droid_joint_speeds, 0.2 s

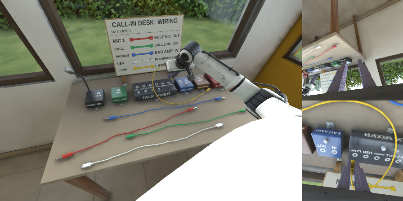R joints 32 54 -21 93 40 -78 34, 588 -479 101, 53 -19 -83, 34 94 0, 11. L joints -47 63 52 121 108 -55 -41, 419 358 194, 61 -55 -57, 67 74 0, 32. Torso joints 344. Base. Head -33 46. Camera 138 -44 534, 58 -38 -72, -54 -84 0

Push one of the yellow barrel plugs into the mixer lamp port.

[-0.04, -0.03, -0.02, -0.04, -0.06, 0.07, 0.00, 1.00, 0.00, 0.01, 0.00, 0.00, 0.00, 0.00, 0.00, 0.75, 0.000, 0.000, 0.000, 0.00, 0.00, 0.00]
